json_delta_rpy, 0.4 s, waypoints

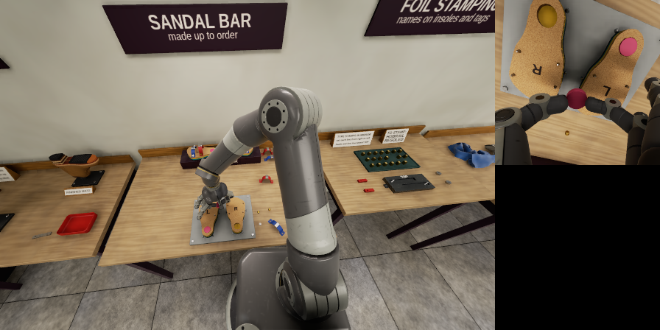R 415 297 931, 1 0 -100, -36 93 0, 23, tips 0 -25 158, 30 106 171, 0 21 160, -30 105 171. Base. Camera 18 156 1701, 65 -1 -76, -1 -100 0

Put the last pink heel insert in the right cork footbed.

{"arm": {"position": {"x": -80.4, "y": -85.1, "z": -9.8}, "rotation": {"roll": -0.2, "pitch": 0.3, "yaw": 21.7}, "grip": 0.06, "thumb": {"thumb_x": 0.0, "thumb_y": 2.6, "thumb_z": -1.1}, "index": {"index_x": 0.0, "index_y": -0.4, "index_z": 0.2}, "middle": {"middle_x": 0.0, "middle_y": -4.9, "middle_z": -2.2}, "ring": {"ring_x": 0.0, "ring_y": -0.4, "ring_z": 0.2}}}
